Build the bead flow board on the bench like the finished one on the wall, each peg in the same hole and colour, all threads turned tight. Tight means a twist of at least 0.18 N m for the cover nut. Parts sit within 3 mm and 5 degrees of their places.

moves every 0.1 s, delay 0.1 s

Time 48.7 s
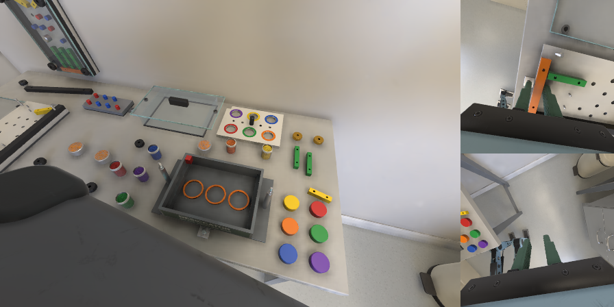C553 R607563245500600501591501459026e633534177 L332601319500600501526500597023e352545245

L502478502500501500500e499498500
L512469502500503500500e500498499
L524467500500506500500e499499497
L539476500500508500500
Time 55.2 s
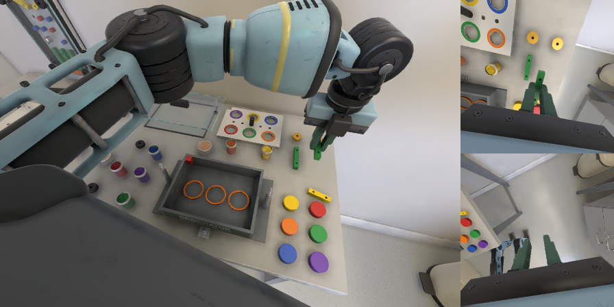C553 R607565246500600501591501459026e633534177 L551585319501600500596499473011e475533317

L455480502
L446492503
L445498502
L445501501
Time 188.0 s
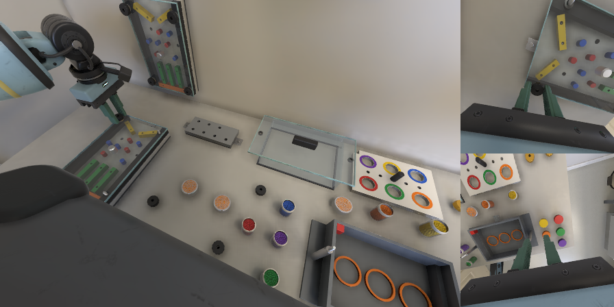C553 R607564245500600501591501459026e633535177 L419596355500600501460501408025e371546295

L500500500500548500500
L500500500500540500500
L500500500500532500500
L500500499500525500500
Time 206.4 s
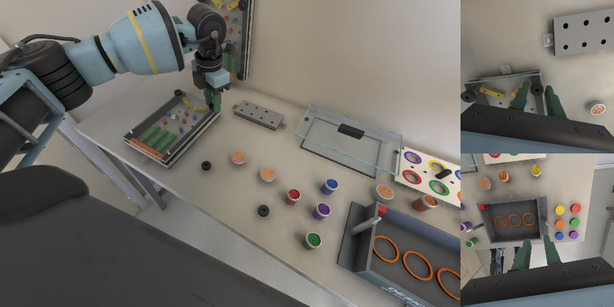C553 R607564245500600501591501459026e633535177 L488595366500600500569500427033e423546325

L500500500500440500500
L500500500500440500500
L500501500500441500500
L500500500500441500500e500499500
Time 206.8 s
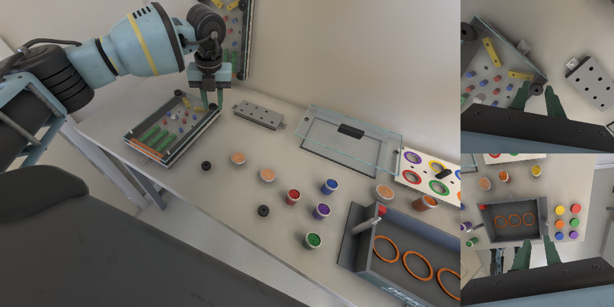C553 R607564245500600501591501459026e633535177 L488595366501600500600499506033e423548325

L500500500500441500500
L500500500500441500500
L500501499500441500500
L500500500500440500500
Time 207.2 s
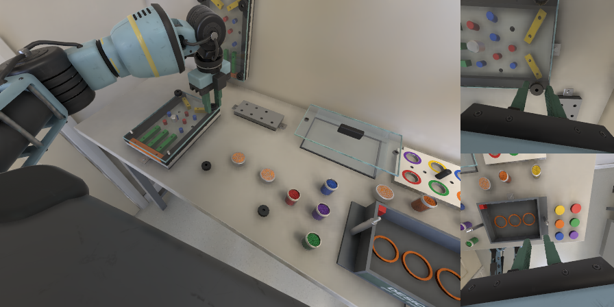C553 R607564245500600501591501459026e633535177 L488596366501600501568499573033e423548325

L500500500500440500500
L501500500500450500500
L500501500500472500500
L500500500
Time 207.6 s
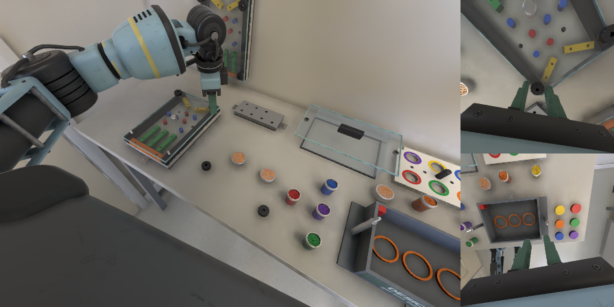C553 R607564245500600501591501459026e633535177 L488596366500600501492499600033e423550325

hold
hold
L500500500500500500483
hold
hold
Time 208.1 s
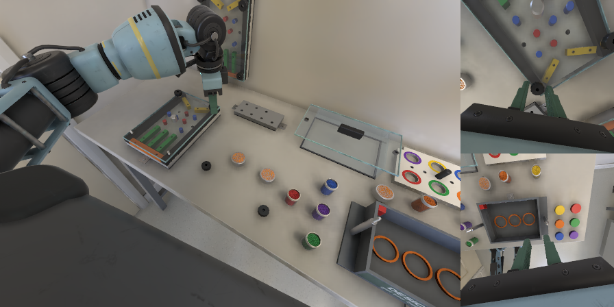C553 R607564245500600501591501459026e633535177 L488596366500600501484499599033e423550325

hold
L500500500500509500500
L500500500500532500500
L500500500500551500500
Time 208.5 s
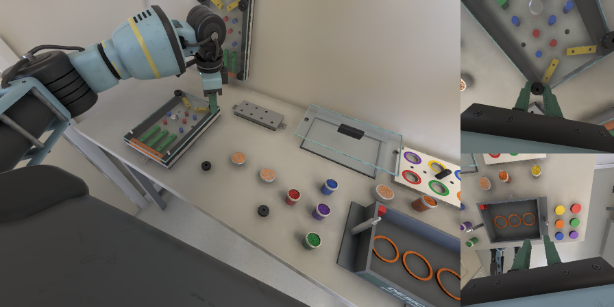C553 R607564245500600501591501459026e633535177 L488596366500600501489499599024e423550325

L500500500500558500500e500495501
L500500501500559500500
L500500501500560500500
L500500501500560500500
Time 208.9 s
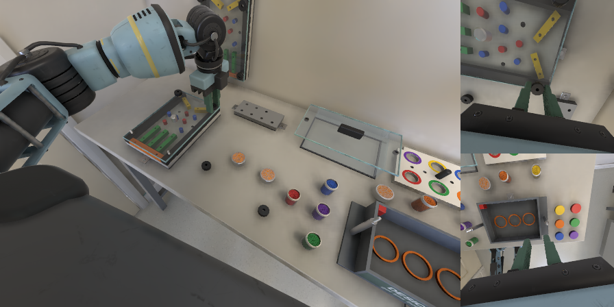C553 R607564245500600501591501459026e633535177 L488596365501600501563499577024e423548325

L500500501500559500500
L500500501500559500500
L501500502500560500500
L501500502500560500500e502495501
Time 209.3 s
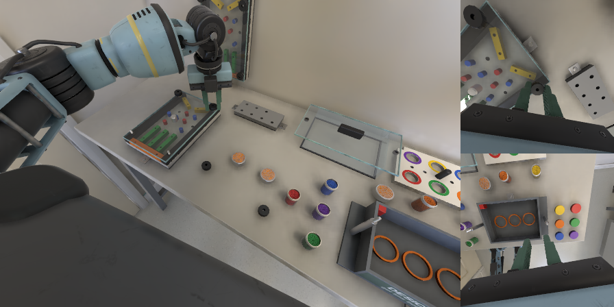C553 R607564245500600501591501459026e633535177 L487596365501600500600499501024e422548325

L501500502501559500500
L501500502501559500500
L502500501501560500500
L502500501501560500500
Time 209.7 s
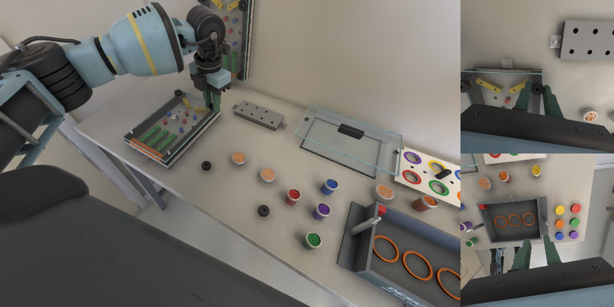C553 R607564245500600501591501459026e633535177 L487596365500600500565500424024e422547325

L502500501501559500500
L502500501501559499500
L502500501500560499500
L502500500500560500500
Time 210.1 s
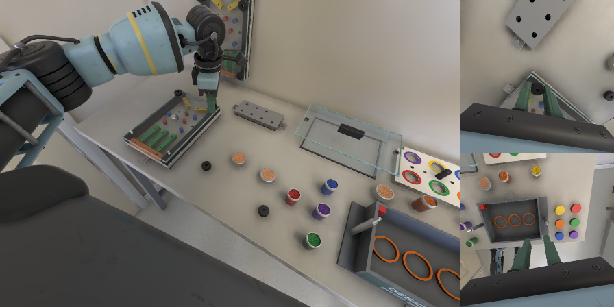C553 R607564245500600501591501459026e633535177 L487596366500600500483500401024e422546325

L502500500500560500500e500495500
L502500500500560500500
L502500500500559500500
L502500499500559500500
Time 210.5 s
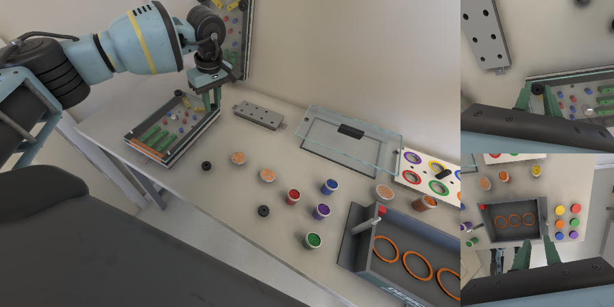C553 R607564245500600501591501459026e633535177 L487596366500600501413500450024e422545325

L501500499500560500500
L501500499500560500500
L501500499500560500500
L501500499500550500500
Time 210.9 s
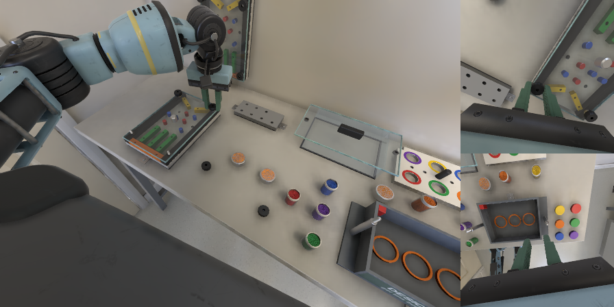C553 R607564245500600501591501459026e633535177 L487596366500600501403500524024e422545325

L500500499499528500500
hold
hold
L500500500500500500510
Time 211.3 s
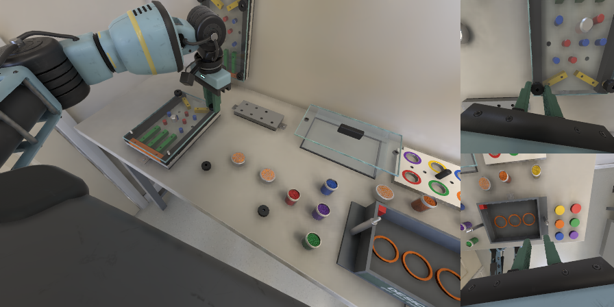C553 R607564245500600501591501459026e633535177 L488596366500600501432500573024e422545325

L500500500500500500509
hold
hold
L500500500499498500500
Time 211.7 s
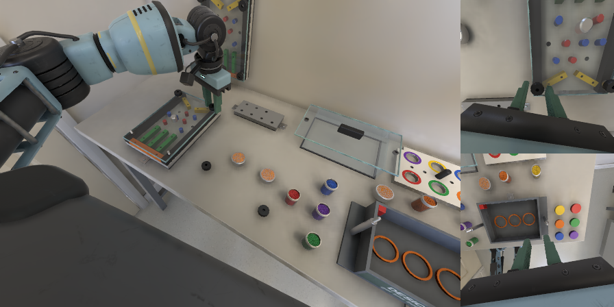C553 R607564245500600501591501459026e633535177 L488596366500600501432499573033e422545325

L500500500500480500500
L500500500500457500500
L500500500500444499500e499499500
L500500500500441499500
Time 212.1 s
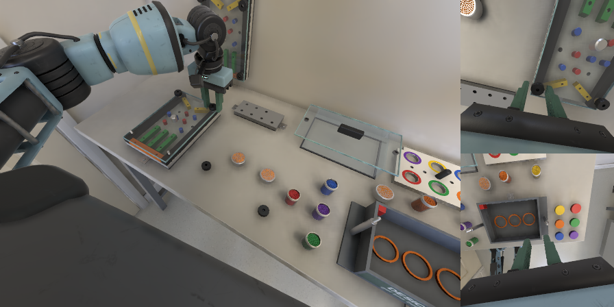C553 R607564245500600501591501459026e633535177 L488596366500600501408500540033e422545325

L500500500500441500500
L500500500500441500500
L500500500500441500500
L500500499500440500500
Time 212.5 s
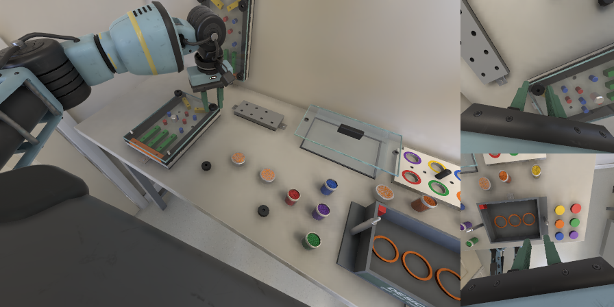C553 R607564245500600501591501459026e633535177 L488596366501600501410501456033e422545325

L500500500500440500500e500499500
L500500500500441500500
L500500500500441499500
L500501500500440499500
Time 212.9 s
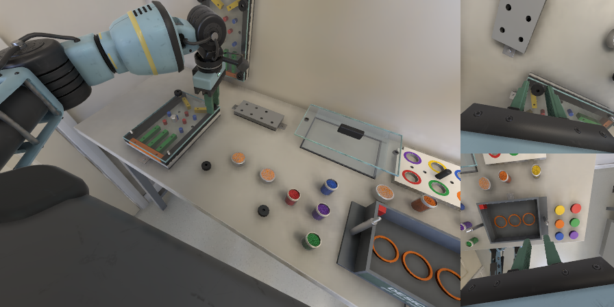C553 R607564245500600501591501459026e633535177 L488596366500600501477501403033e423545325

L500500500500440500500
L500500500500441500500
L500500500500441500500
L500500500500440500500e500499500
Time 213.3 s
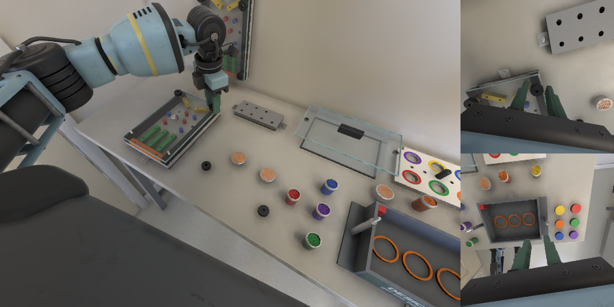C553 R607564245500600501591501459026e633535177 L488596366501600501551500414033e423547325

L500500500500440500500
L500500500500441500500
L500500500500441500500
L500500500500440500500
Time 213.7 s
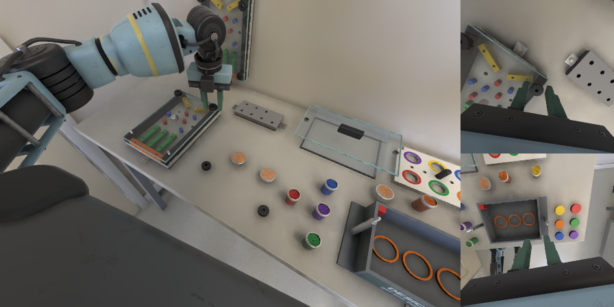C553 R607564245500600501591501459026e633535177 L488596366500600501600500495033e423547325

L500500500500440500500
L500500500500441500500
L500500500500441500500
L500500500500440500500e500500500
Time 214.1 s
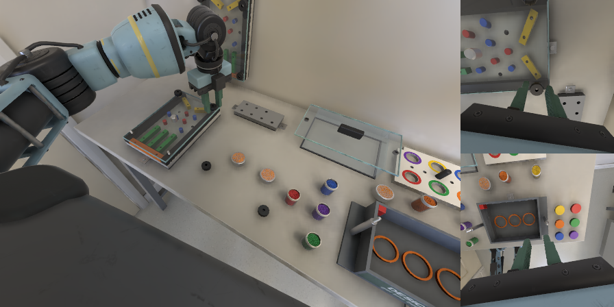C553 R607564245500600501591501459026e633535177 L488596366500600501568499573033e423549325

L501500500500440500500
L500500500500442499500
L500500500500461499500
L500500500500484500500
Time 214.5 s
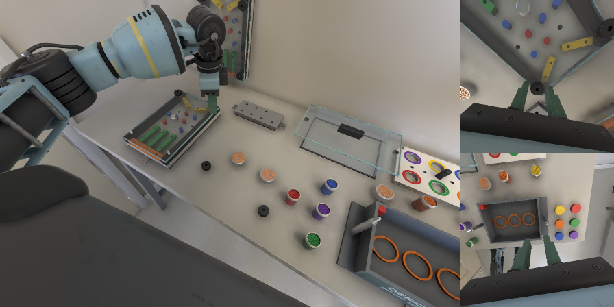C553 R607564245500600501591501459026e633535177 L488596366501600501491499600033e423549325

hold
hold
L500500500500500500483
hold
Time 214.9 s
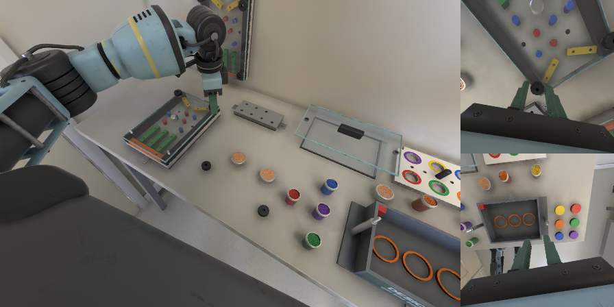C553 R607564245500600501591501459026e633535177 L488596366501600501484499599033e423550325

hold
hold
L500500500500502500500
L500500500500520500500
L500500500500543500500
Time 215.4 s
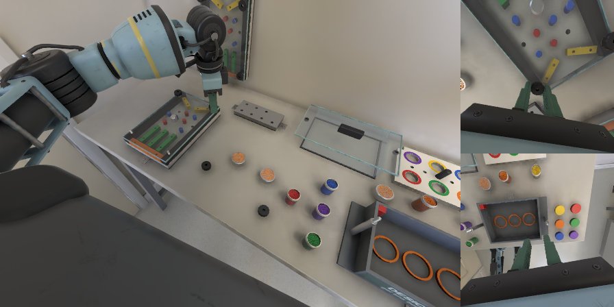C553 R607564245500600501591501459026e633535177 L488596366501600501484499599024e423550325

L500500500500555500500
L500500500500558500500
L500500501500559500500
L500500501500560500500
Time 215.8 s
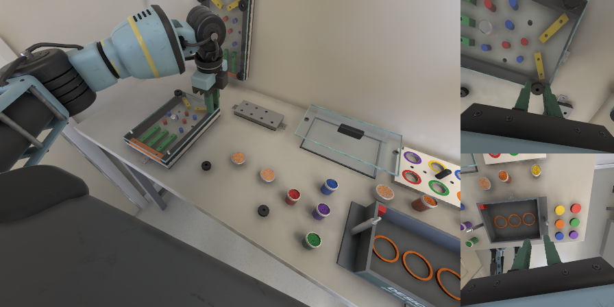C553 R607564245500600501591501459026e633535177 L488596365501600500554499584024e423549325

L500500501500560500500e501495501
L500500502500559500500
L500500502501559500500
L501500502501559500500
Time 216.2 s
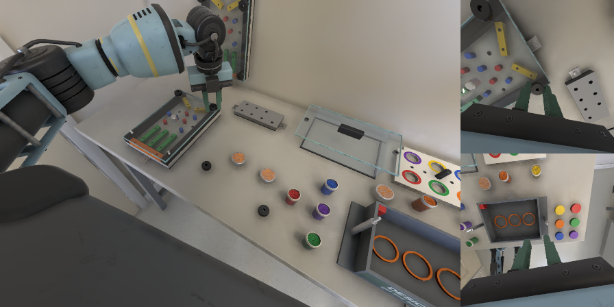C553 R607564245500600501591501459026e633535177 L488596365501600500599499512024e423548325

L501500502501560500500
L501500502501560500500
L502500502501560500500
L502500502501559500500
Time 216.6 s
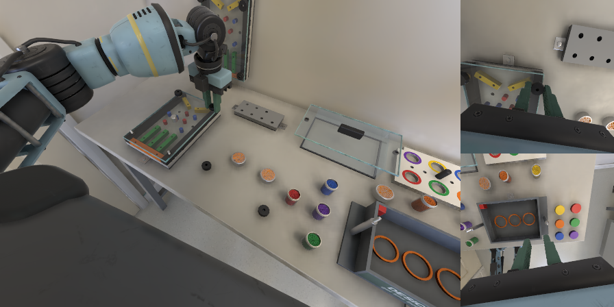C553 R607564245500600501591501459026e633535177 L487596365500600500573500431024e423547325

L502500501501559500500e499495500
L502500501501560499500
L502500501500560499500
L502500500500560500500
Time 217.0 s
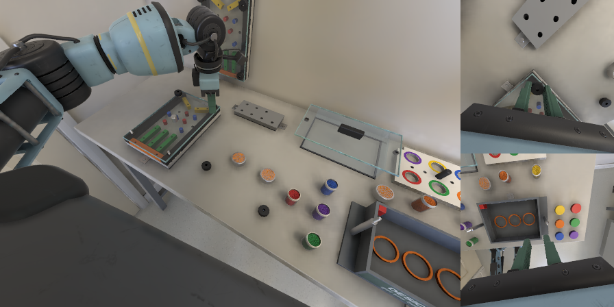C553 R607564245500600501591501459026e633535177 L487596366500600500494500400024e422546325

L502500500500560500500
L502500500500560500500
L502500500500559500500
L502500499500559500500
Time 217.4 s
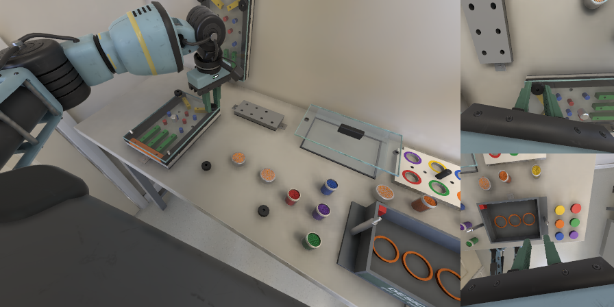C553 R607564245500600501591501459026e633535177 L487596366500600501419501441024e422545325

L502500499500560500500
L501500499500560500500e499496500
L501500499500560500500
L501500499500558500500
